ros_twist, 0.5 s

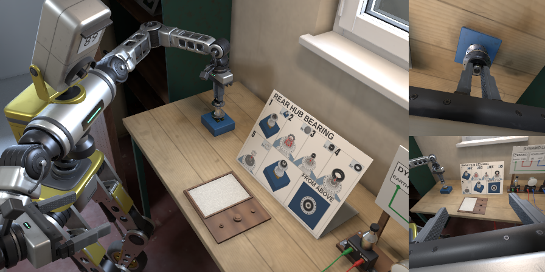R 321 -373 441, 47 84 -26, 88 -46 10, 110. L 356 468 151, 0 0 -100, -78 63 0, 17. Base. Camera 664 -742 1019, -22 73 -65, 96 29 0

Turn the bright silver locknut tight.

right_twist: {linear: {x: 0.000, y: 0.000, z: 0.000}, angular: {x: 0.00, y: 0.00, z: 0.00}}
right_gripper: {position: 0.110}
left_twist: {linear: {x: 0.000, y: 0.000, z: -0.001}, angular: {x: 0.00, y: 0.00, z: -1.61}}
left_gripper: {position: 0.013}
cmd_vel: {linear: {x: 0.000, y: 0.000}, angular: {z: 0.000}}
